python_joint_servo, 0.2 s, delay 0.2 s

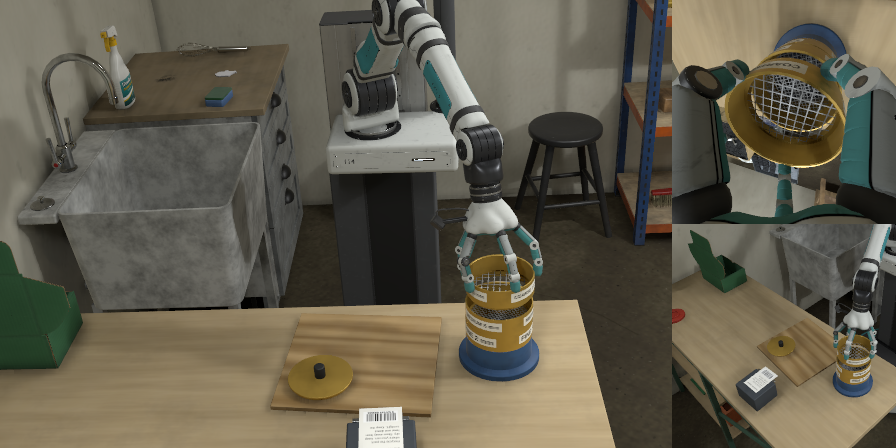R joints -26 35 84 -2 43 -104, 678 297 1014, 29 11 -95, -64 76 -10, 127, tips 0 -66 149, 65 -20 148, 41 60 148, -43 61 147, -78 -25 147. Torso joints 686. Camera 2087 262 1972, -85 -16 -51, -13 99 -10
arm.servo_j([-0.455, 0.612, 1.472, -0.033, 0.744, -1.810])
arm.gripper.move(0.127)
arm.move_thumb(0.000, -0.066, 0.149)
arm.move_index(0.065, -0.020, 0.148)
arm.move_middle(0.041, 0.060, 0.148)
arm.move_ring(-0.043, 0.061, 0.147)
arm.move_little(-0.078, -0.025, 0.147)
torso.move(0.686)

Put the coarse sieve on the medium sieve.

arm.servo_j([-0.454, 0.636, 1.471, -0.042, 0.729, -1.806])
arm.gripper.move(0.111)
arm.move_thumb(0.000, -0.046, 0.148)
arm.move_index(0.056, -0.019, 0.148)
arm.move_middle(0.033, 0.045, 0.149)
arm.move_ring(-0.036, 0.050, 0.148)
